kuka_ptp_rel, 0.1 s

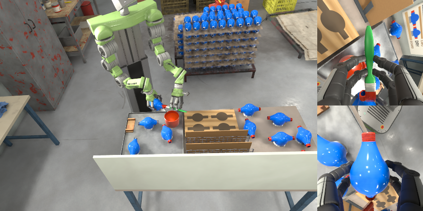R joints -19 -20 52 88 130 151 21, 415 -29 158, 3 22 -98, -52 84 17, 69, tips 19 -44 146, 18 42 146, -18 41 146, -18 -43 147. L joints -5 -23 82 49 52 -96 151, 581 58 210, 41 -43 -81, 31 -76 57, 12, tips 18 12 146, 18 -16 146, -18 -11 145, -18 11 145. Torso joints 719. Base. Camera 1538 -410 1396, -65 23 -73, 45 88 -12

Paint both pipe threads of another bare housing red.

R: GRIP(54.6)
R: SET_middle({middle_x 1.0, middle_y 0.0, middle_z 0.0})
L: PTP_REL {A1 0.55, A2 -0.64, A3 0.09, A4 0.38, A5 0.30, A6 -0.08, A7 -0.52}
L: GRIP(0.0)
